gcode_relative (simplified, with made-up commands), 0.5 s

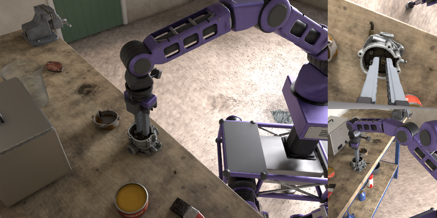R 605 290 965, 0 -1 -100, -86 51 -1, 13. Camera 490 824 1548, 7 -73 -68, -100 -10 0

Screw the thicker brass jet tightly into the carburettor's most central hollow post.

G91 G1 X0.0 Y-0.3 Z0.4 A-0.2 B0.8 C58.2 S12.6
